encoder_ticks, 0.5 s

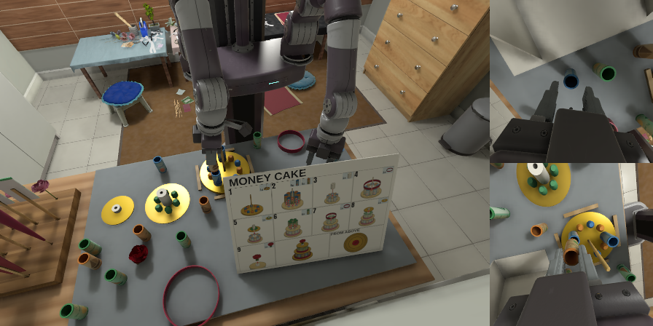R joints -1 16 27 92 -11 49 105, 446 -211 184, -5 -14 -99, -99 11 3, 26. L joints -8 36 13 94 10 28 -37, 514 106 112, 14 -10 -99, -60 -80 0, 44. Torso joints 665. Base. Camera 885 -193 725, -58 11 -81, 22 97 -3
2031,2234,2353,3092,1925,2600,3246,26,1956,2463,2201,3116,2159,2364,1630,44,665,0,0,2048

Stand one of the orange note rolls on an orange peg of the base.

1968,2270,2365,3064,1920,2601,3490,24,1955,2463,2202,3117,2159,2362,1631,44,665,0,0,2048
